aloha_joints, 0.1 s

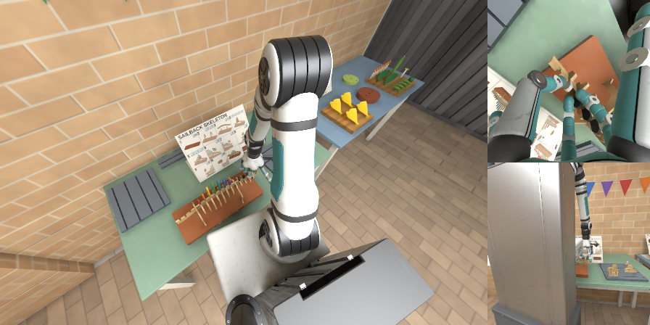R joints 13 24 134 1 23 -115, 413 -76 139, -2 1 -100, -19 98 1, 23, tips 0 -20 146, 110 -36 132, 11 16 146, -12 16 147, -112 -37 129. Torso joints 759. Base. Camera 7 157 913, 51 -23 -83, -41 -91 0
[0.219, 0.419, 2.346, 0.022, 0.393, -2.002, 0.15, 0.000, -0.020, 0.146, 0.110, -0.036, 0.132, 0.011, 0.016, 0.146, -0.012, 0.016, 0.147, -0.112, -0.037, 0.129, 0.759, 0.000, 0.000, 0.000]

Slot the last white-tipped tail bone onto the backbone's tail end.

[0.220, 0.363, 2.351, 0.020, 0.444, -2.000, 0.15, 0.000, -0.020, 0.146, 0.113, -0.036, 0.129, 0.011, 0.016, 0.146, -0.012, 0.016, 0.147, -0.112, -0.037, 0.129, 0.759, 0.000, 0.000, 0.000]
